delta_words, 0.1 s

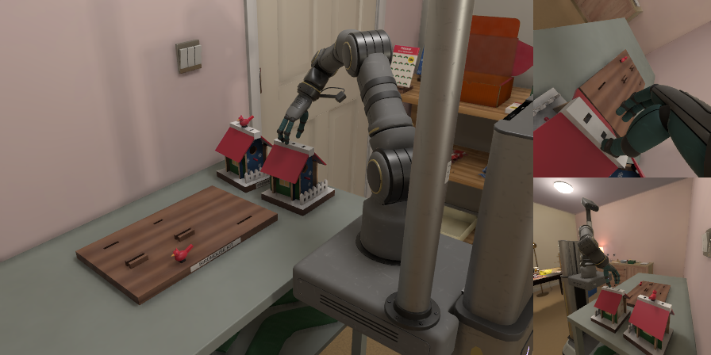R 53 500 1247, -16 98 14, -69 -1 -72, 39, tips 13 14 105, 18 65 105, 3 65 105. Base. Camera 688, -1 45 90, 100 3 0

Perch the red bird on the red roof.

R left 33 up 17 near 31 tipnear 1 cw 10 tipright 1t500500500i500500500m500500500 B500500500
